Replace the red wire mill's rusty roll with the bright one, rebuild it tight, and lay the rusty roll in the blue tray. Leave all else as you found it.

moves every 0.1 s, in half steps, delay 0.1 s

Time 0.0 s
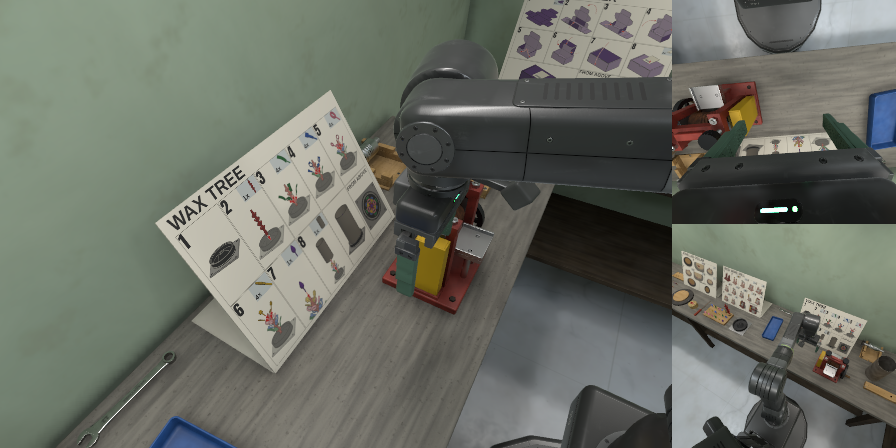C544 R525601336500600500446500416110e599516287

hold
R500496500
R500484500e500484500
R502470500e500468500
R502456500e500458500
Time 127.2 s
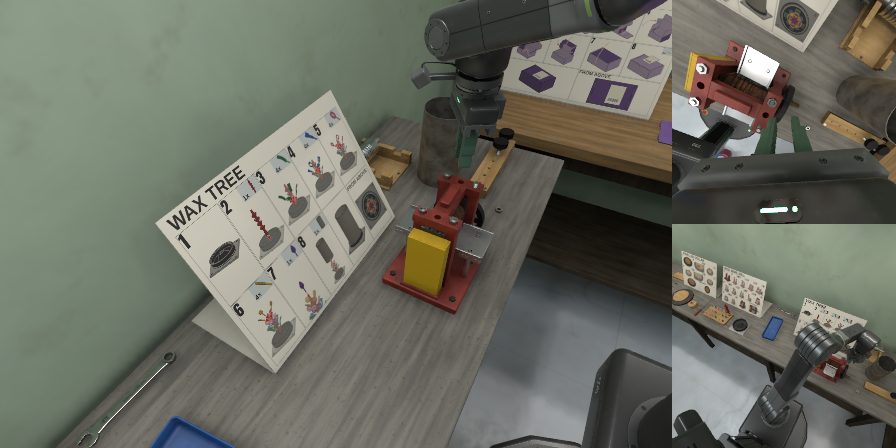C544 R549605395500600500520500598020e578497323

R479520485500558500500
R490526493500530500500
R496524496
R500516498
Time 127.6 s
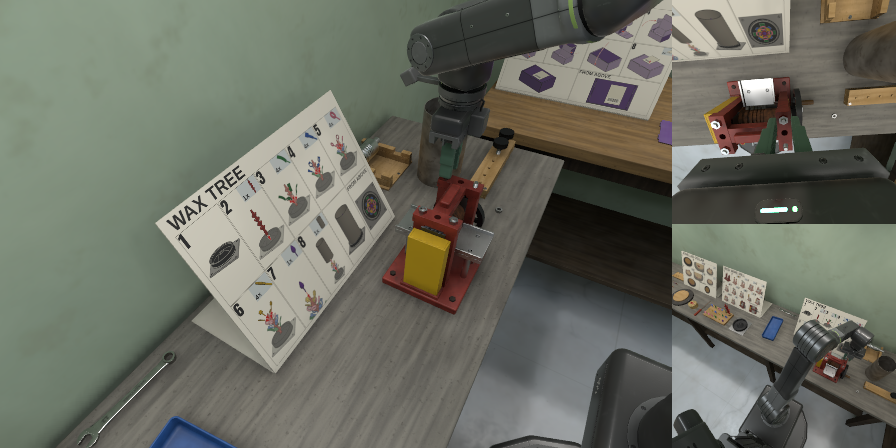C544 R544610393501600500554500584020e575498324

hold
R502498498
hold
hold
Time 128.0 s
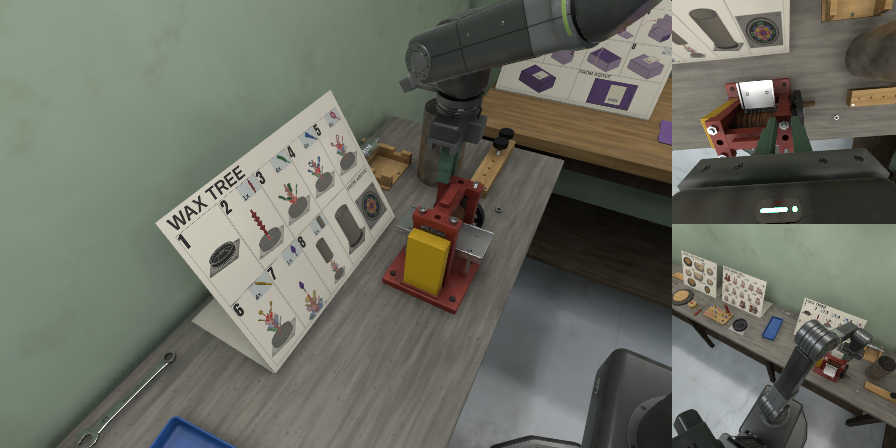C544 R544611393501600500553500585020e575498324

hold
R502498498500500502486
hold
hold
hold
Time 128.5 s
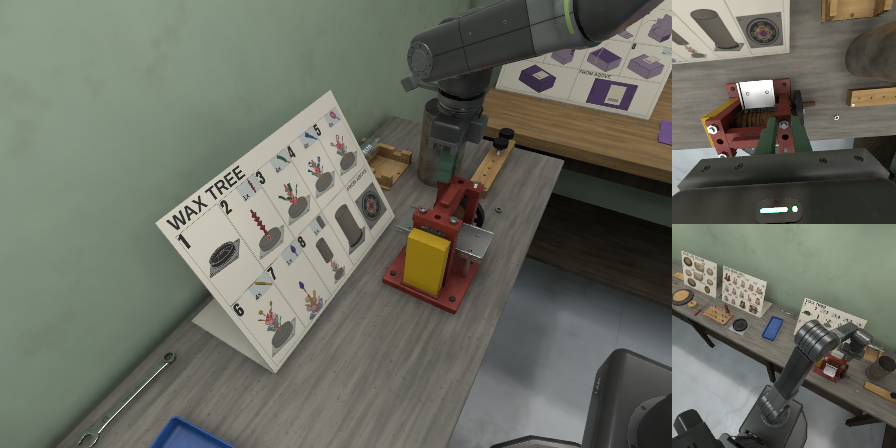C544 R544611393500600500553500585016e575498324

hold
hold
R500500498502474500500
R500500498502430500500
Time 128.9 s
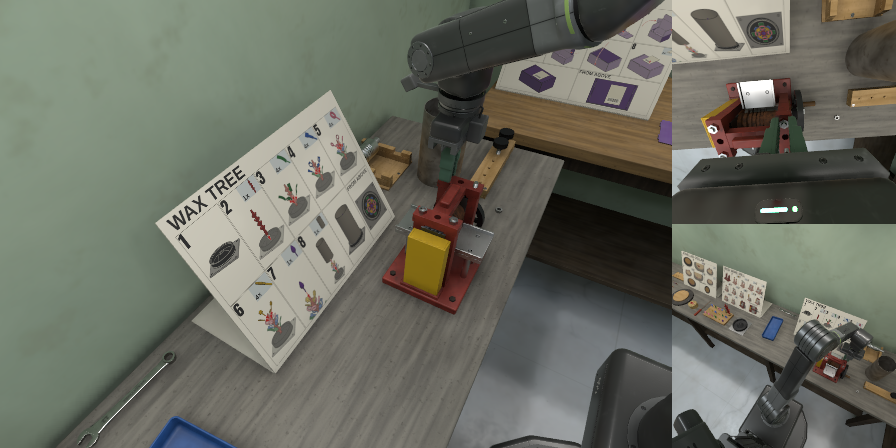C544 R544611393500600500547500588012e575498324

R500500498500396500500
R500500498500384500500
R500498498500384500500
R500498498500384500500
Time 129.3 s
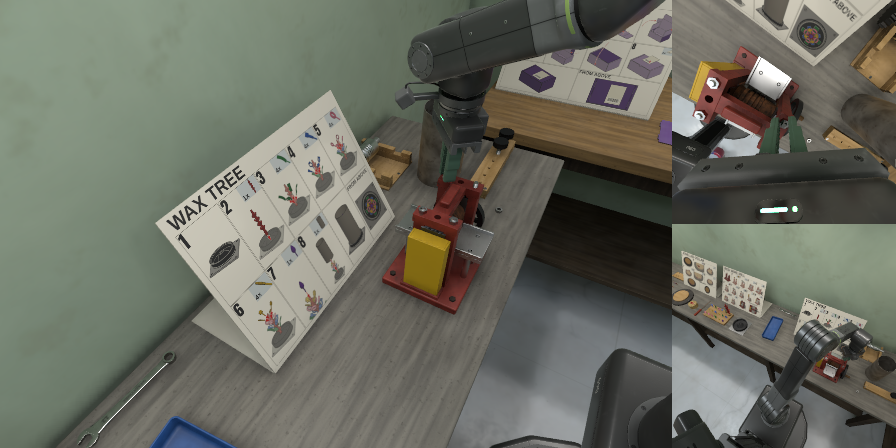C544 R544611393500600500469500595012e575498324

R500500498500384500500
R500500498500384500500
R500500498500382500500
R500500498500382500500
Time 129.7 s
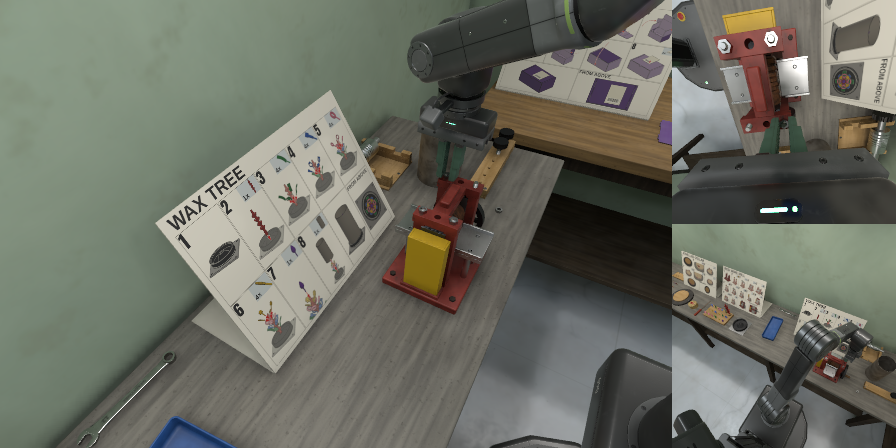C544 R544611393500600500407500538012e575498324

R500500498500384500500
R500500498500384500500
R500500498500384500500
R500500498500384500500
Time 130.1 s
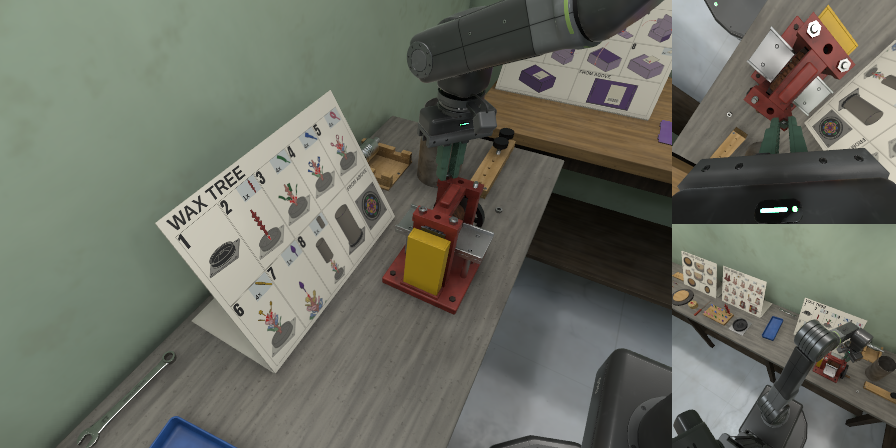C544 R544611393500600500407500464012e575498324

R500500498500384500500
R500498498500382500500
R502498498500382500500
R502498498500384500500
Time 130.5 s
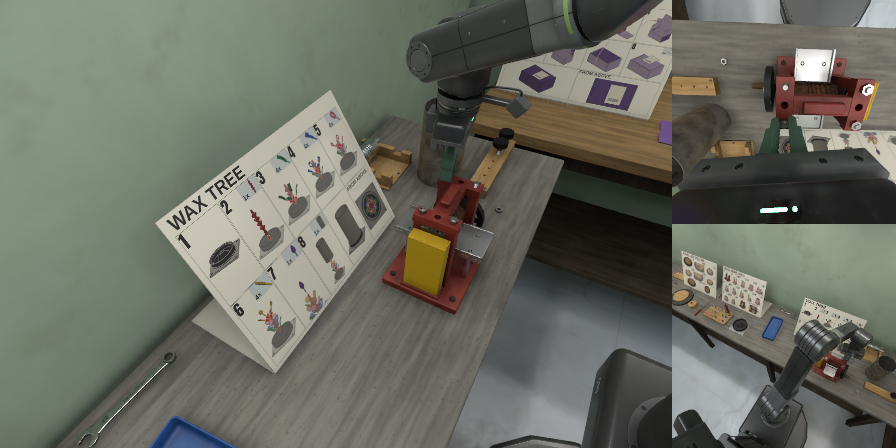C544 R544611393500600500467500406012e575498324

R502498498500384500500
R502498498500384500500
R500498498500384500500
R500500498500384500500
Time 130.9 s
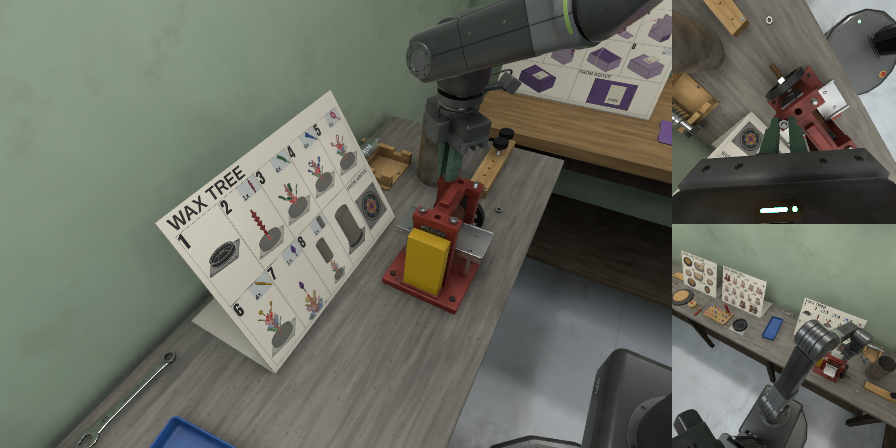C544 R544611393500600500550500414012e575498324

R500500498500384500500
R502500498500382500500
R502500498500382500500
R502500498500384500500
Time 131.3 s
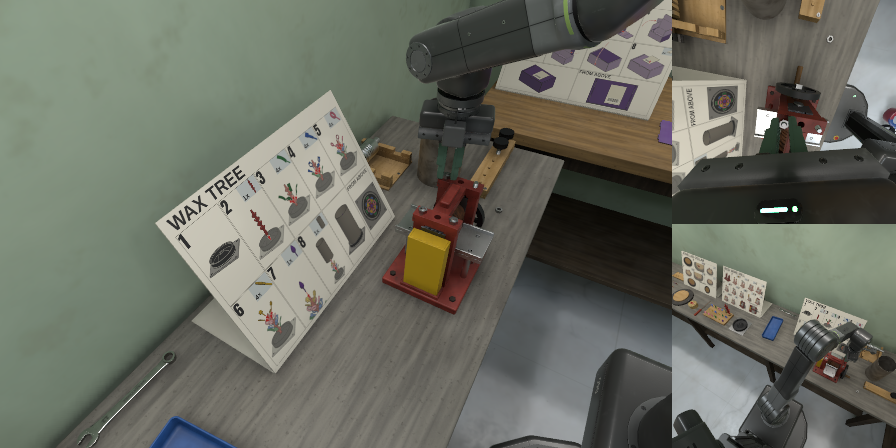C544 R544611393501600500598499483012e575498324

R500500498500410500500
R500500498500456500500
R500500498500488500500
hold
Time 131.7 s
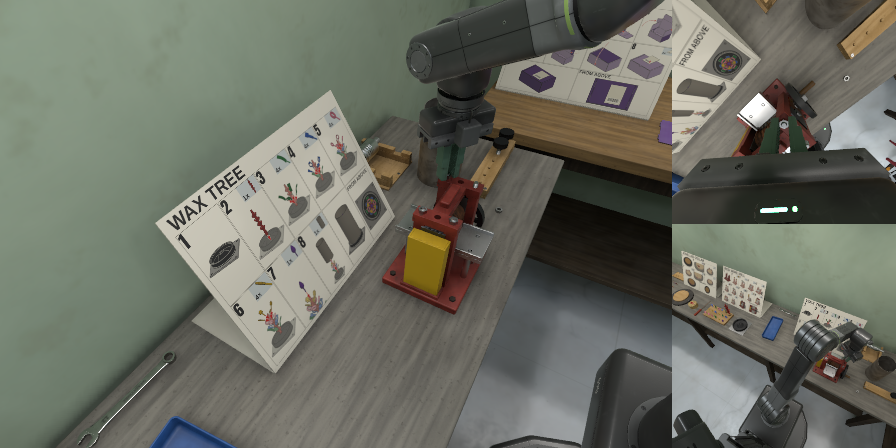C544 R544611393501600500594499534012e575498324

hold
R500500498500500500510
R500500498500500500508
hold
hold
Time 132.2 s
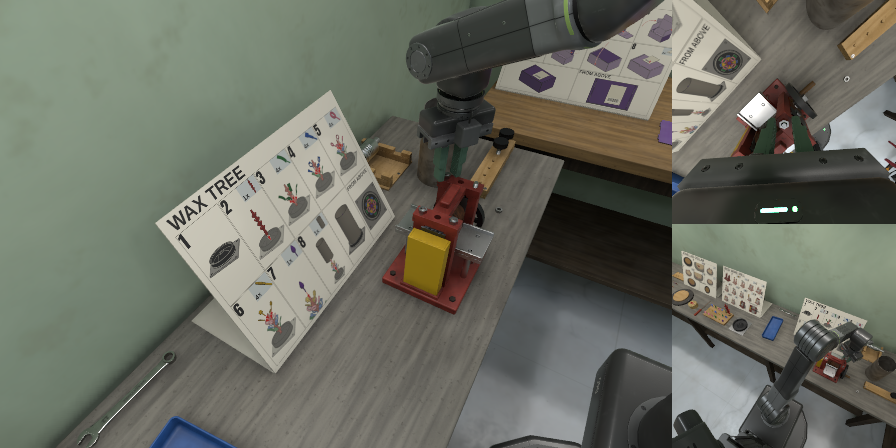C544 R544611393501600500594499534022e575498324

R502498498500526502500
R502498498500572502500
R502498498500606500500
R502498498500618500500
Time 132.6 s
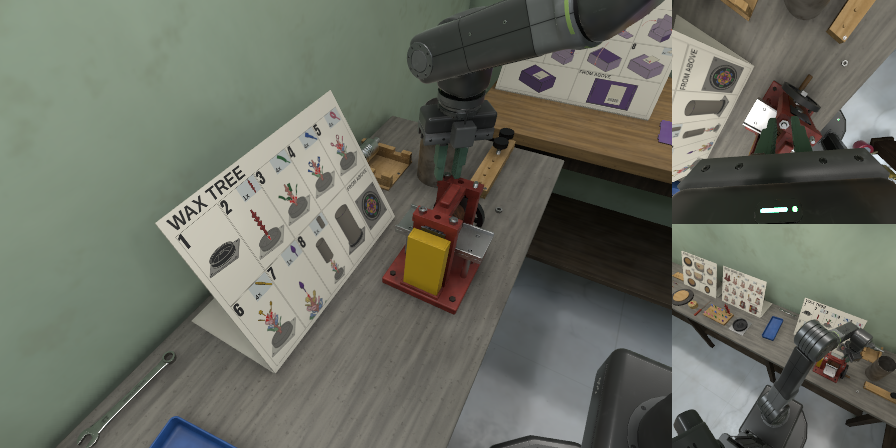C544 R544611393500600500599500489020e575498324

R500498498500618500500
R500498498500618500500
R500498498500618500500
R502498498500618500500
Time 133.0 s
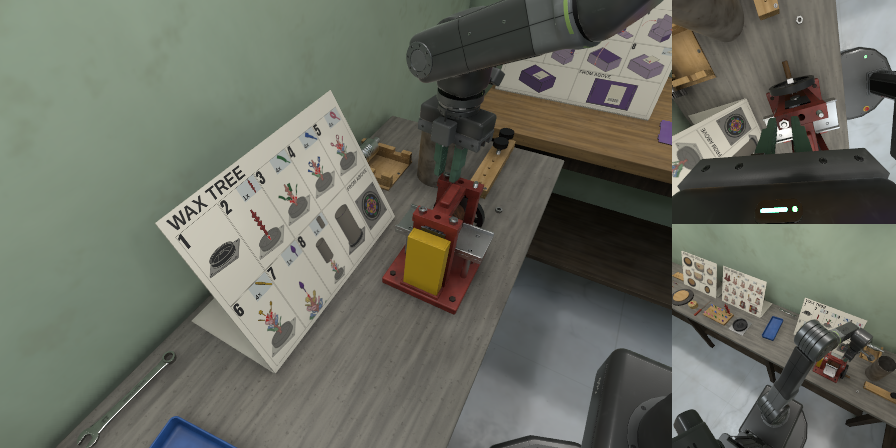C544 R544611393500600500564500423020e575498324

R502498498500616500500
R502498498500616500500
R500498498500618500500
R500500498500618500500
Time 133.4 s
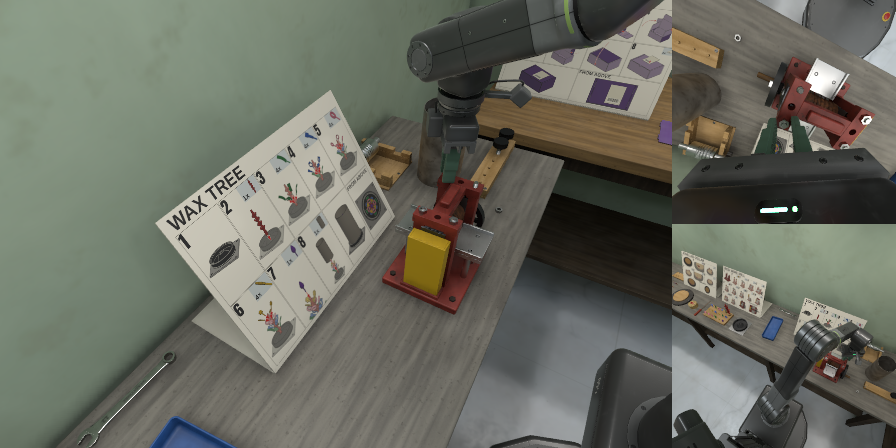C544 R544611393500600500472500404020e575498324

R500500498500618500500
R502498498500618500500
R502498498500618500500
R502498498500618500500
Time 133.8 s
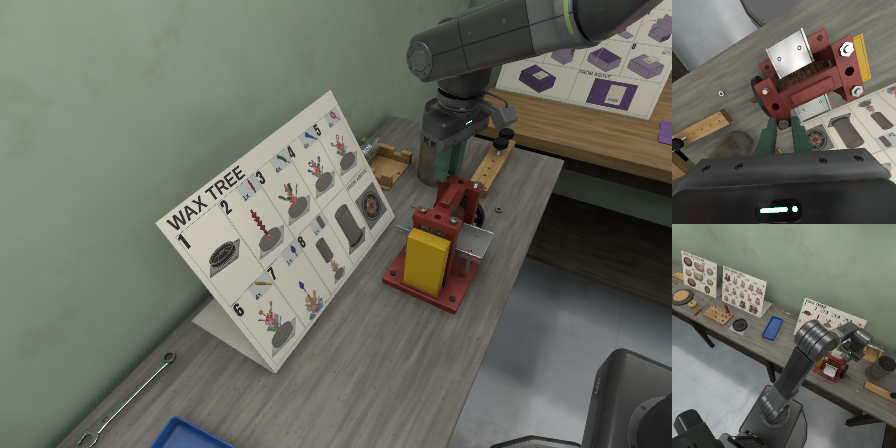C544 R544611393500600500408500460020e575498324

R500498498500618500500
R500498498500616500500
R502500498500616500500
R502500498500618500500
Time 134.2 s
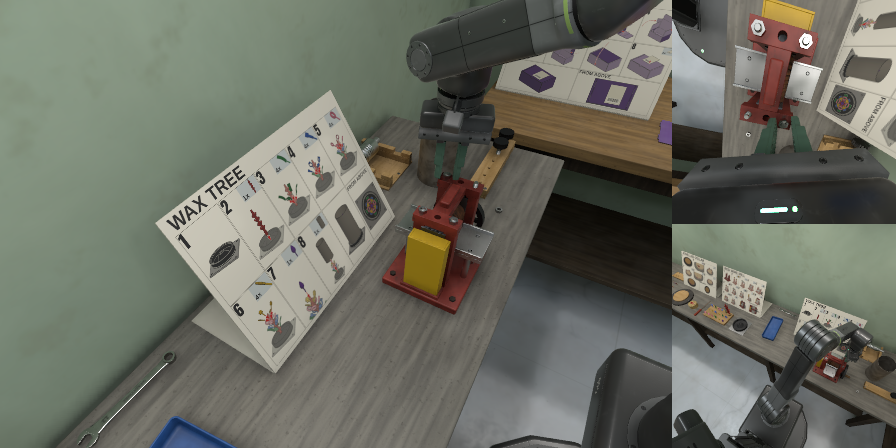C544 R544611393500600500410500544020e575498324

R502498498502618500500
R500498498502618500500
R500498496500618500500
R502498498500618500500
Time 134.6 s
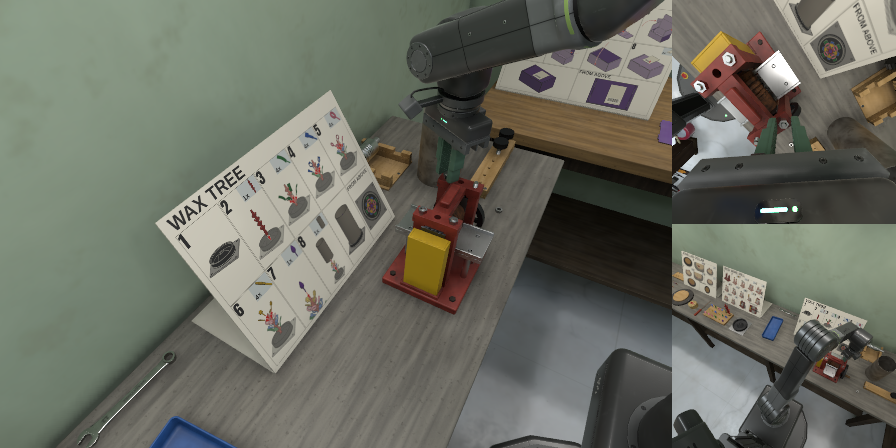C544 R544611393500600500477500597020e575498324

R502498498500592500500
R500498498500544502500
hold
R502498498502500500500
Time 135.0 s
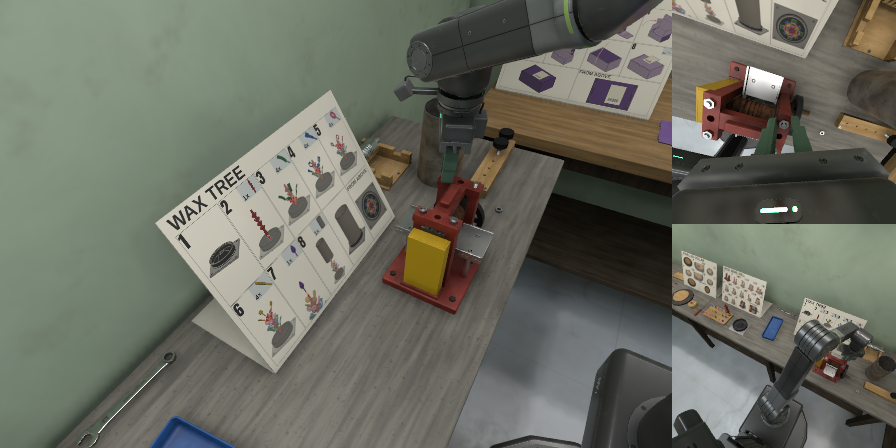C544 R544611393500600500518500598020e575498324

hold
R502500498500500500500
R500500498
R500498498500500500486
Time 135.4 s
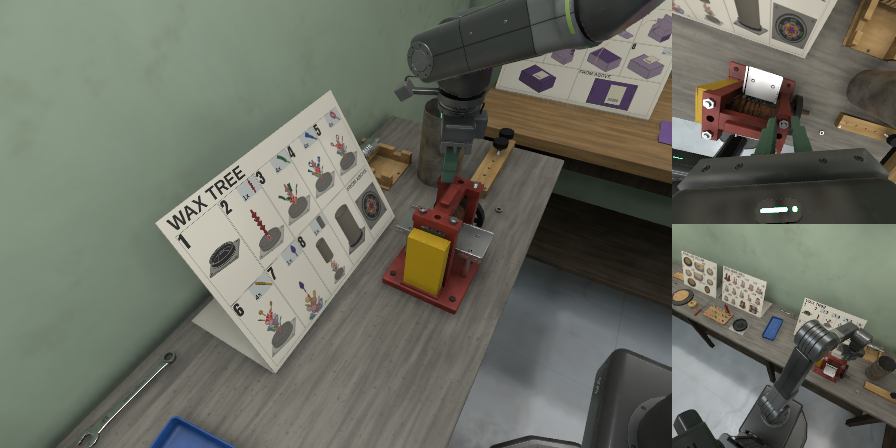C544 R544611393500600500518500598020e575498324

hold
hold
hold
hold
